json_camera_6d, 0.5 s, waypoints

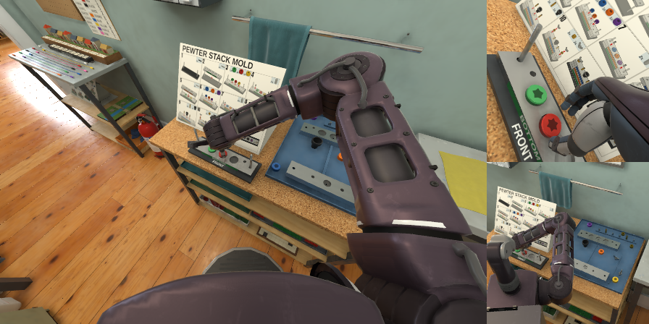R -68 -45 582, 0 57 82, 0 -82 57, 38, tips 13 14 105, 20 64 105, 6 65 105, -8 34 55, -18 32 50. Base. Camera 509, 0 -57 -82
{"arm": {"position": [-0.068, -0.045, 0.582], "rotation": [-1.000, -0.003, 0.001, 0.003, -0.819, 0.573], "gripper": 0.038, "thumb": [0.013, 0.014, 0.105], "index": [0.020, 0.064, 0.105], "middle": [0.006, 0.065, 0.105], "ring": [-0.008, 0.034, 0.055], "little": [-0.018, 0.032, 0.050]}, "base": [0.000, 0.000, 0.000]}

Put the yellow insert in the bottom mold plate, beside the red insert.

{"arm": {"position": [0.093, -0.100, 0.514], "rotation": [-0.999, -0.029, 0.018, 0.034, -0.821, 0.569], "gripper": 0.037, "thumb": [0.013, 0.014, 0.105], "index": [0.020, 0.064, 0.105], "middle": [0.006, 0.064, 0.105], "ring": [-0.008, 0.034, 0.055], "little": [-0.017, 0.032, 0.050]}, "base": [0.000, 0.000, 0.000]}
